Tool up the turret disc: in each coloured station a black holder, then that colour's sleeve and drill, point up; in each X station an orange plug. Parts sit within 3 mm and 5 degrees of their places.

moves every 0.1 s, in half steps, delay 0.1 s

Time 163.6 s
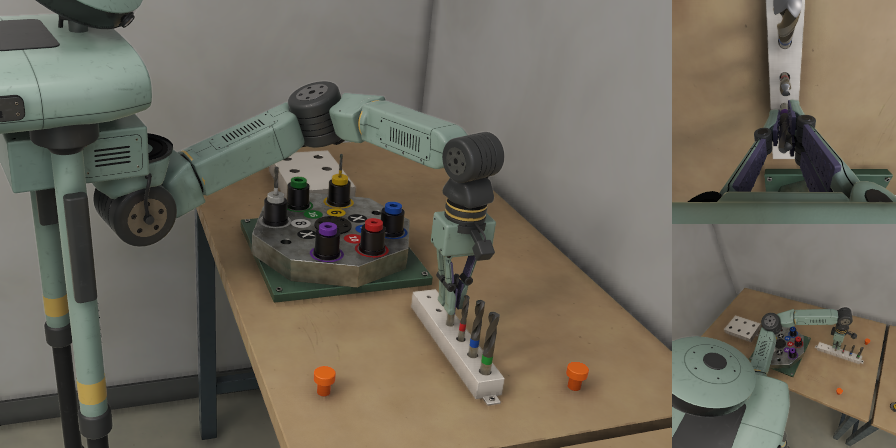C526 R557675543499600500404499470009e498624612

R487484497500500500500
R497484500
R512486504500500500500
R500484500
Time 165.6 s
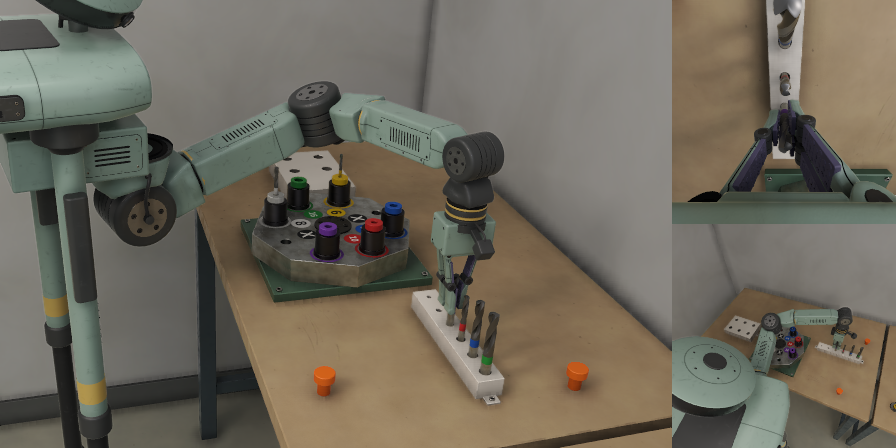C526 R557675543499600500404499471009e498624611

R487484497500500500500
R497484500
R512486504500500500500
R500484500
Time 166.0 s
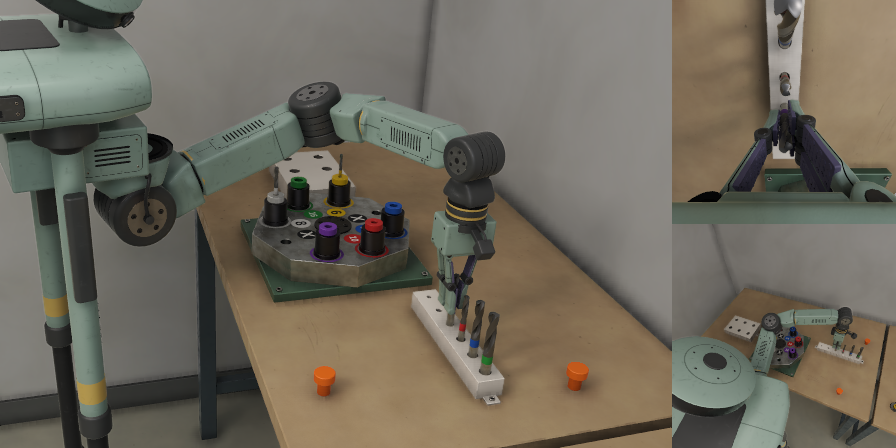C526 R557675543499600500404499471009e498624611

R487484497
R497484500
R512486504
R500484500
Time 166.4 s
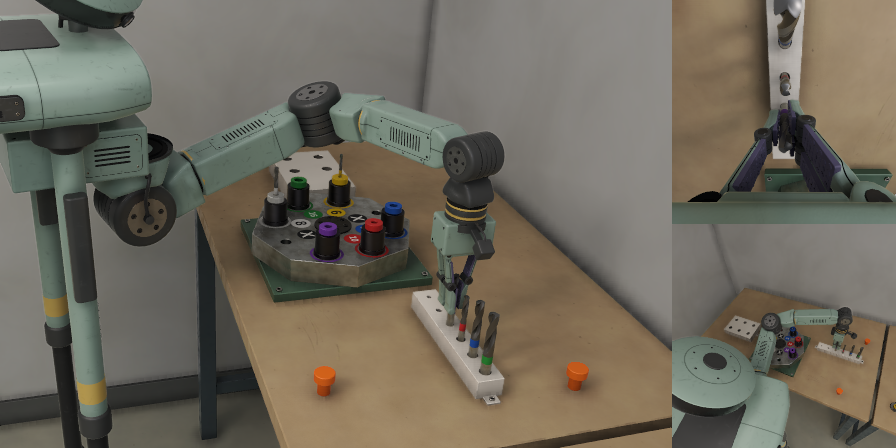C526 R557675543499600500404499470009e498624611

R487484497500500500500
R497484500
R512484504500500500500
R508484503
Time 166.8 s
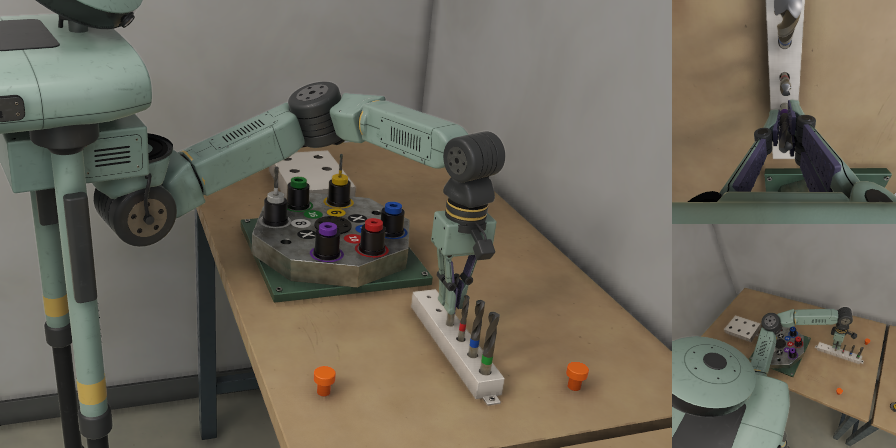C526 R557675543499600500404499470009e498624611

R500484500
R497484500
hold
hold
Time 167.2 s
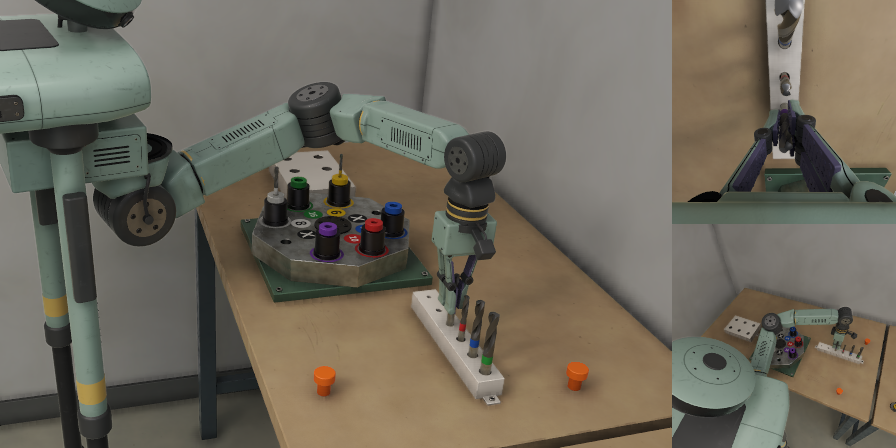C526 R557675543499600500404499470009e498624611

R490486497
R485486496500500500500
R500486500
R512486504
R500486500
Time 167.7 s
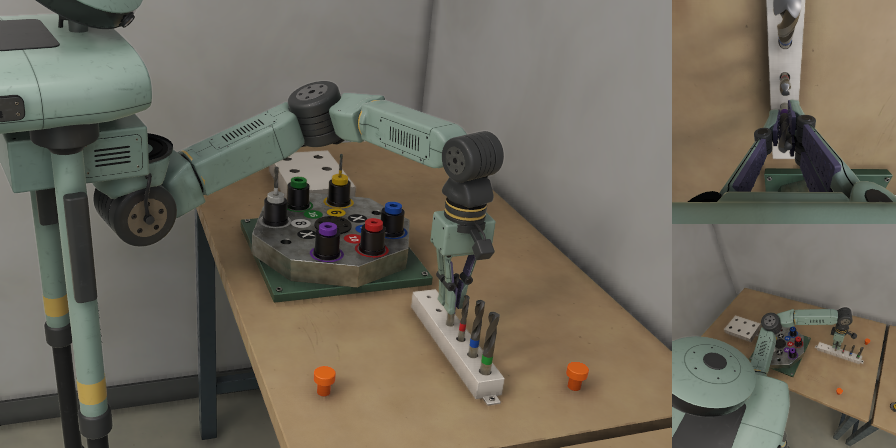C526 R557675543499600500404499470009e498624611

R487486497
R497486500
R510486503500502500500
R500486500
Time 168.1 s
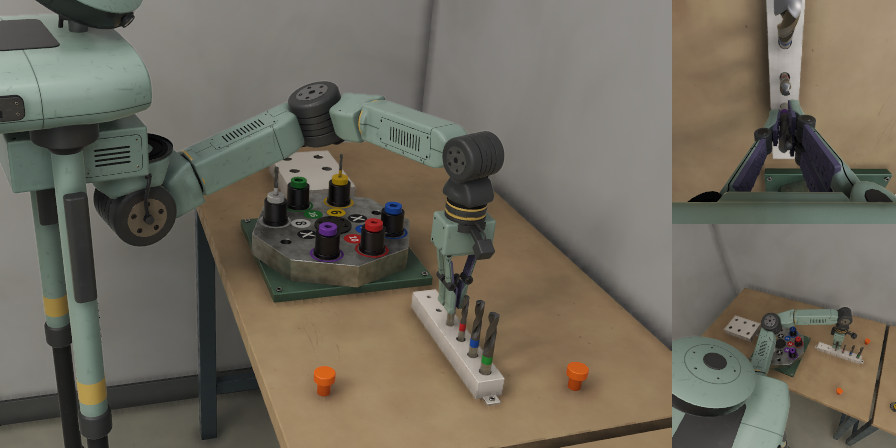C526 R557675543499600500404499471009e498624611

R487486497
R497486500
R512486504500500500500
R500486500
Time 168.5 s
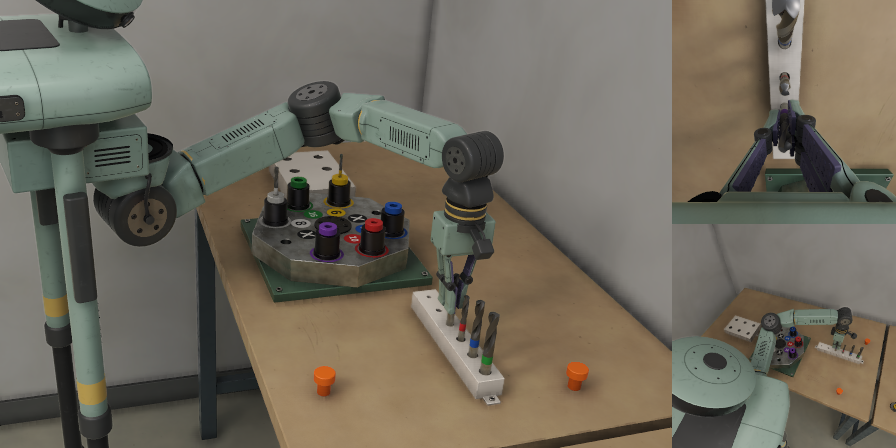C526 R557675543500600500404500471009e498624612

R487486497500498500500
R497486500500500500500
R512486504500500500500
R500486500
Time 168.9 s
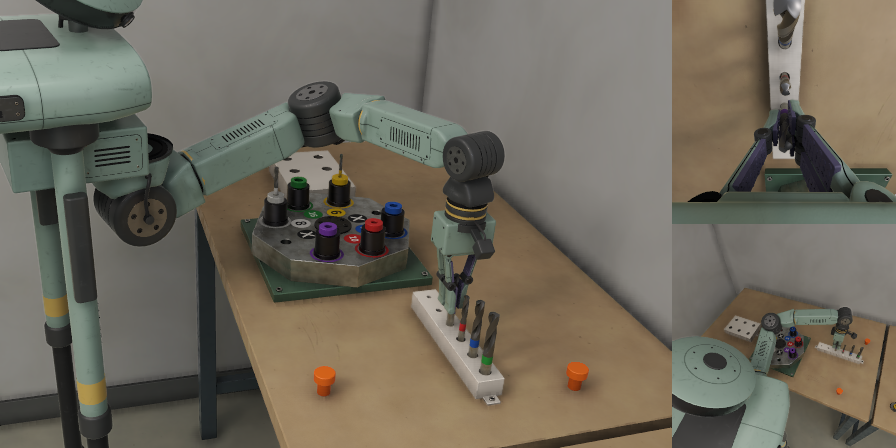C526 R557675543499600500404499471009e498624611

R487486497
R497486500
R512486504
R500486500
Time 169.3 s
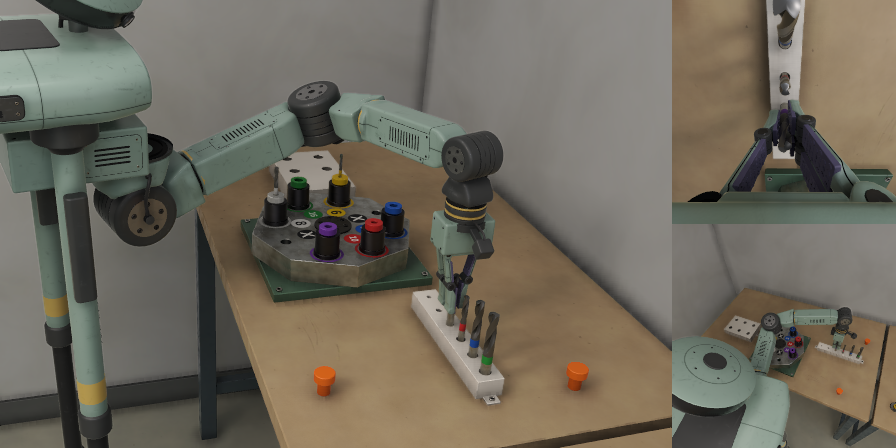C526 R557675543499600500404499471009e498624611

R487486497500500500500
R497486500
R512486504500500500500
R500486500
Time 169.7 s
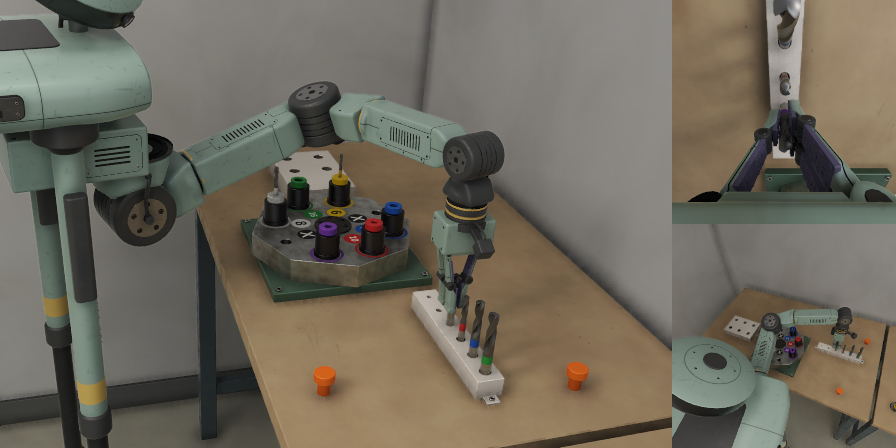C526 R557675543499600500404499471009e498624611

R487486497
R497486500
R512486504
R500486500
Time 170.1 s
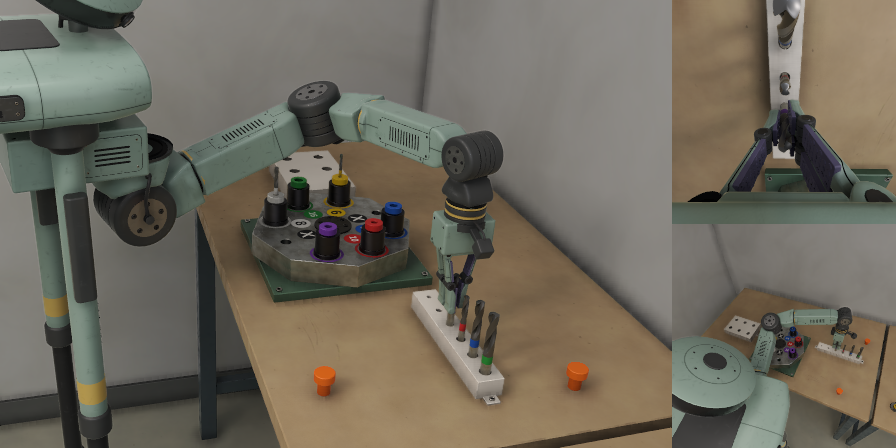C526 R557675543500600500404499471009e498624611

R487486497500500500500
R497486500
R512486504500500500500
R500486500
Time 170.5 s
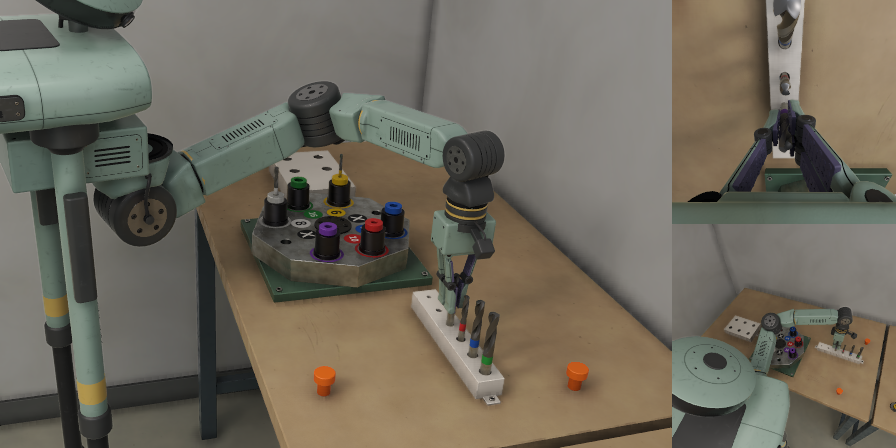C526 R557675543499600500404499471009e498624611

R487486497
R497486500
R512486504
R500486500
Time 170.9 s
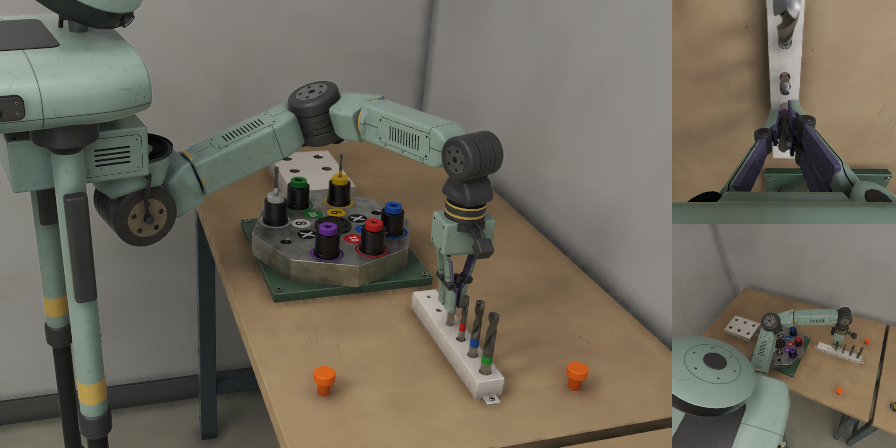C526 R557675543500600500404500470009e498624612

R487486497500500500500
R497486500
R512486504500500500500
R500486500
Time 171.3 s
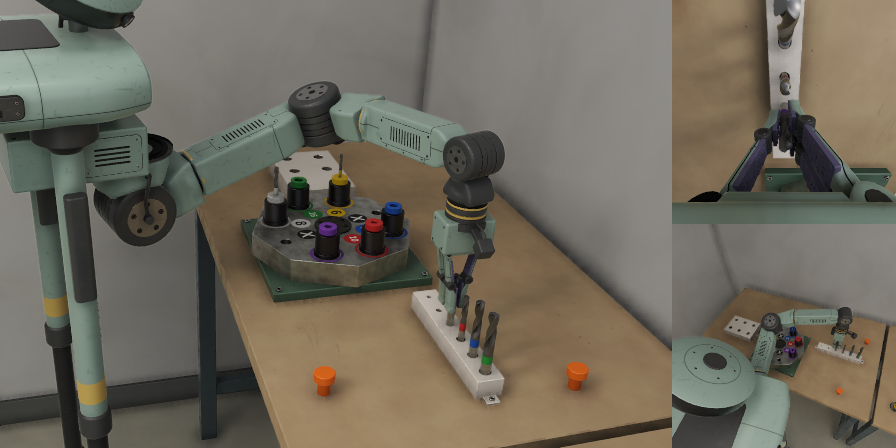C526 R557675543499600500404499471009e498624611

R487486497
R497486500
R512486504
R500486500
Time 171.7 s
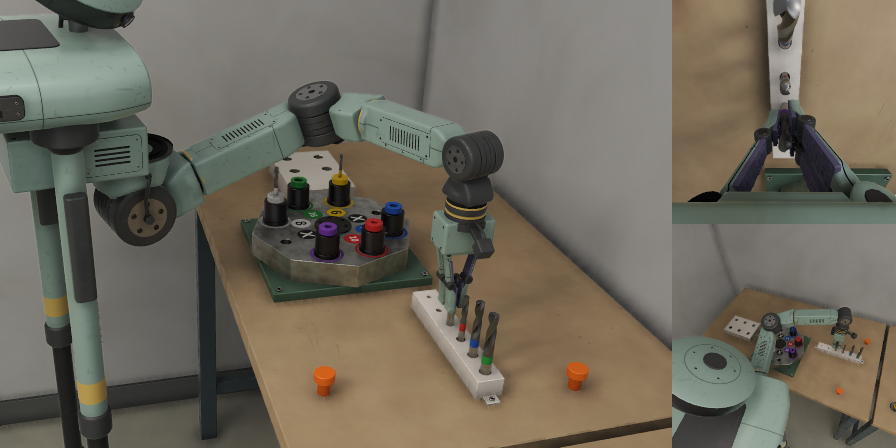C526 R557675543500600500404500470009e498624611

R487486497
R497486500
R512486504
R500486500
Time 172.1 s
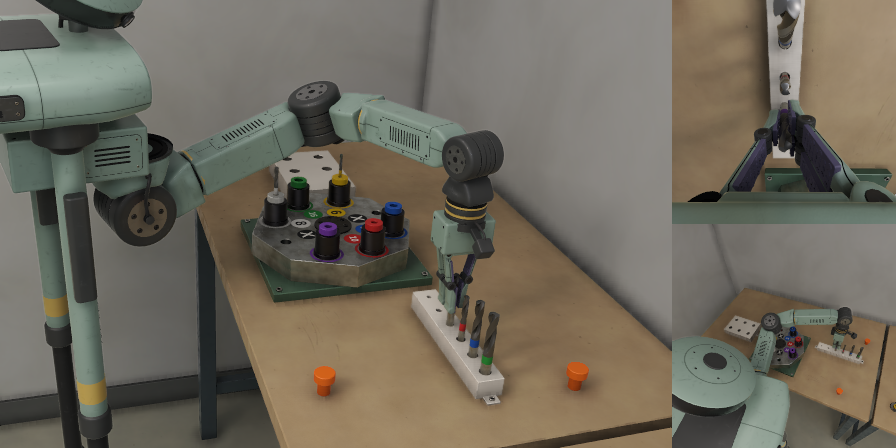C526 R557675543499600500404499471009e498624611

R487486497
R497486500
R512486504
R500486500
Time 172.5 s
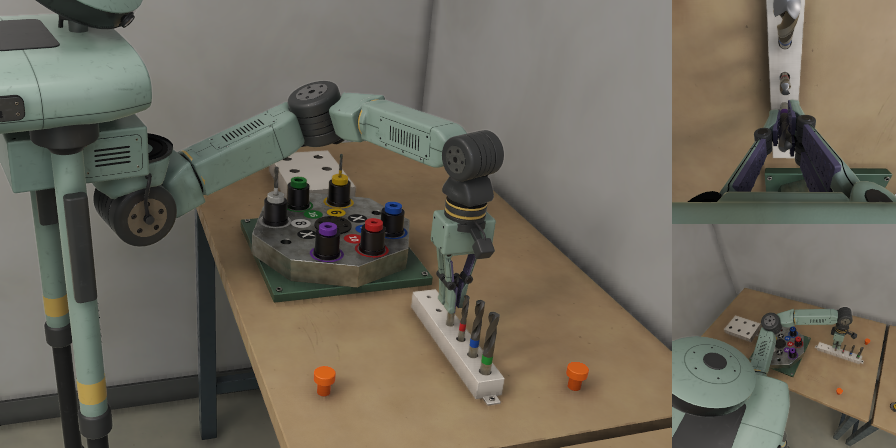C526 R557675543500600500404500470009e498624611

R487486497
R497486500
R512486504
R500486500
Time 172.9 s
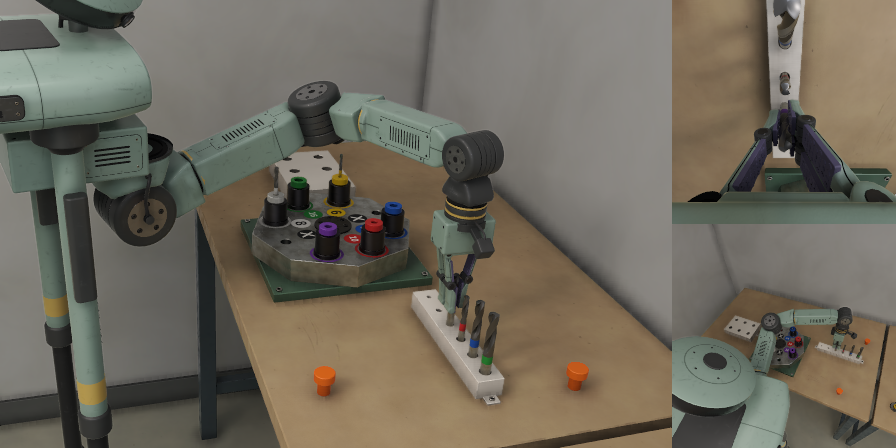C526 R557675543499600500404499471009e498624611

R487486497
R497486500
R512486504
R509486505
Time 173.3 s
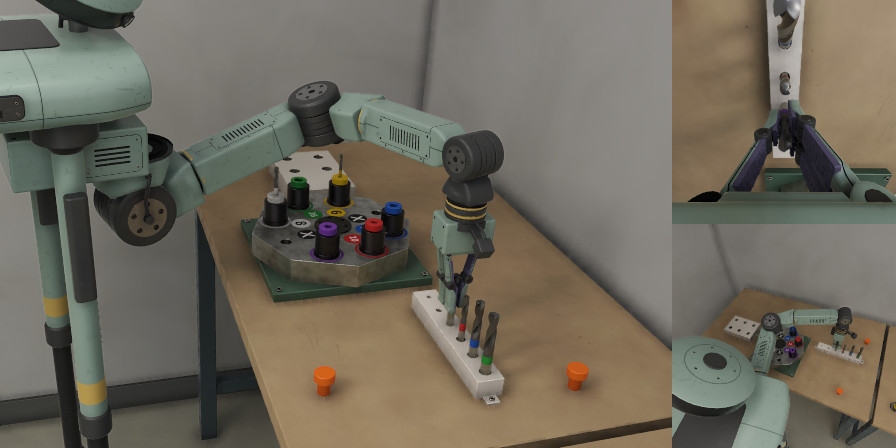C526 R557675543499600500404499471009e498624611

R500486500
R497486500
hold
hold
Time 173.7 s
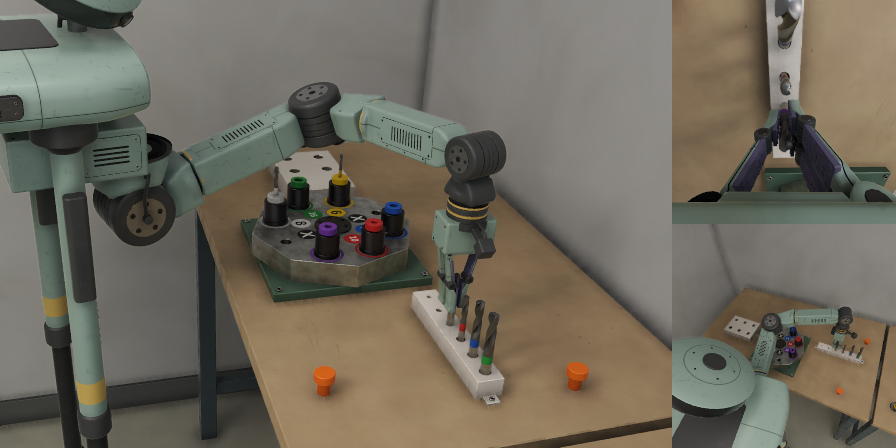C526 R557675543499600500404499471009e498624611

R490484497500500500500
R485484496
R500484500
R512484504500500500500
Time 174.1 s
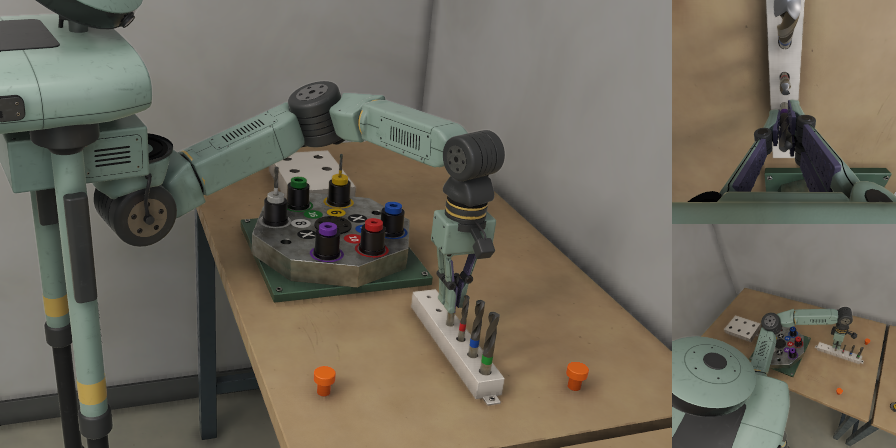C526 R557675543499600500404499470009e498624611

R500484500500500500500
R487484497
R497484500
R510484503
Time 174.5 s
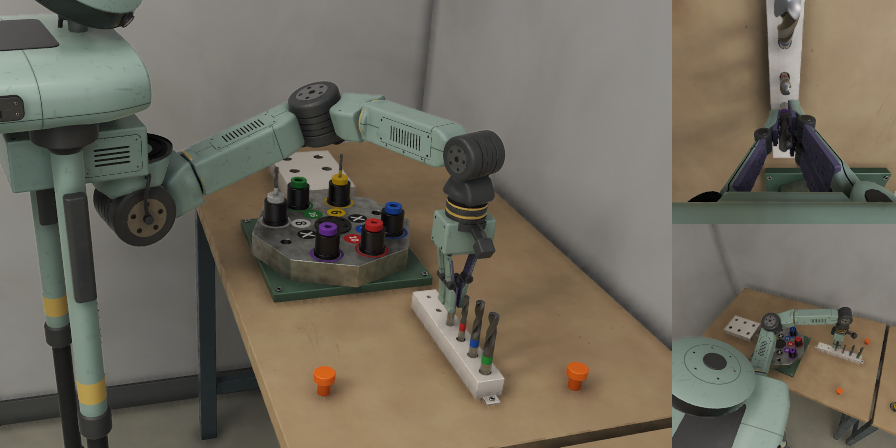C526 R557675543500600500405500470009e498624611

R500484500
R487484497
R497484500
R512484504
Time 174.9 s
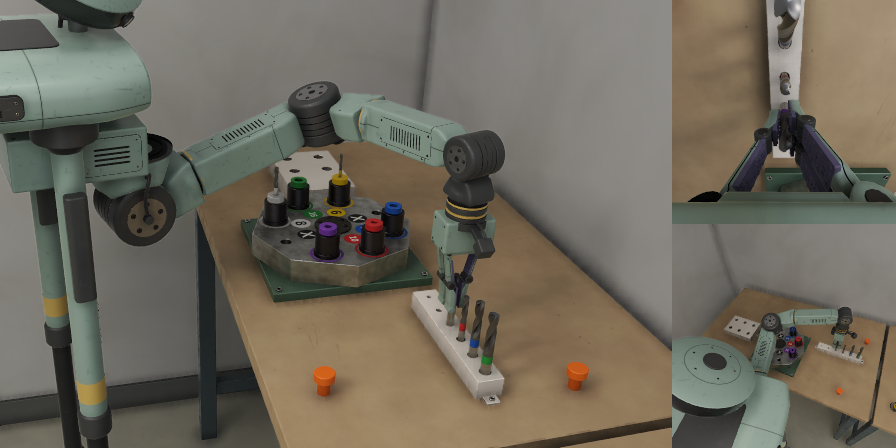C526 R557675543500600500405500470009e498624611

R500484500
R487482497
R497482500
R512484504
